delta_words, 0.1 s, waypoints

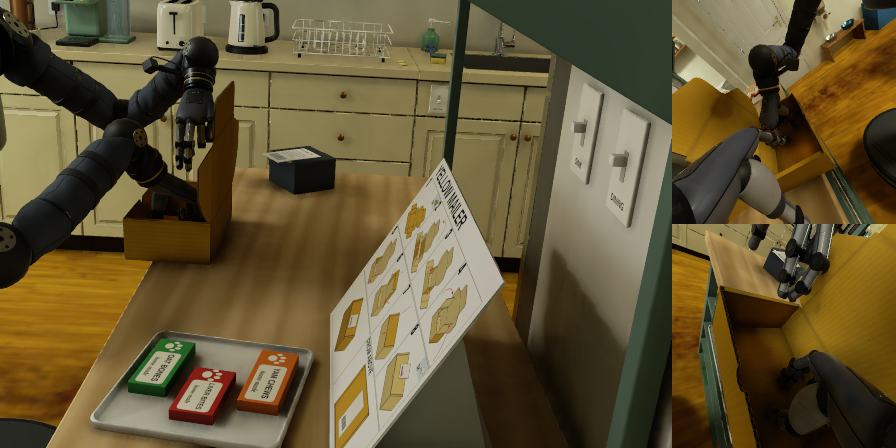R -266 547 1345, -1 100 -2, 78 2 63, 30, tips 15 24 124, 24 69 125, 6 69 125, -10 40 66, -21 39 59. L -274 445 1510, 0 100 -6, -5 6 100, 96, tips 15 12 123, 24 -104 125, 6 -106 126, -10 -40 67, -21 -39 62. Base. Camera 1425, 2 35 94, 100 -5 0

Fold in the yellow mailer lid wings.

R left 1 down 17 near 3 tipnear 1 tipleft 2 open 9t499500500i502517502m500501502r500500501l500500501 L right 1 up 9 away 1 tipaway 0 close 14t500486502i500510501m500510500r500500500l500500499 B500500500
